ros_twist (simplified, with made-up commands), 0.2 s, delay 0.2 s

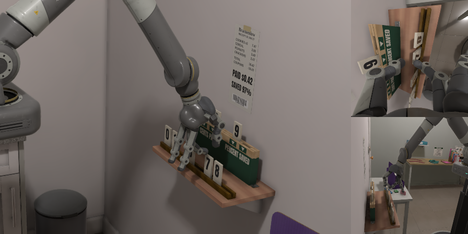R 679 -160 1022, 42 -5 -91, -90 10 -43, 20, tips 0 -23 176, 30 123 159, 0 21 178, -30 122 159. Camera -416 -1457 1734, 56 75 -35, 82 -58 6

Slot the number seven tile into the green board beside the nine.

twist: {linear: {x: 0.003, y: 0.003, z: -0.095}, angular: {x: 0.00, y: 0.00, z: 0.00}}
gripper: {position: 0.019}
thumb: {thumb_x: 0.000, thumb_y: 0.008, thumb_z: 0.000}
index: {index_x: 0.000, index_y: 0.000, index_z: 0.000}
middle: {middle_x: 0.000, middle_y: -0.005, middle_z: 0.002}
ring: {ring_x: 0.000, ring_y: 0.000, ring_z: 0.000}
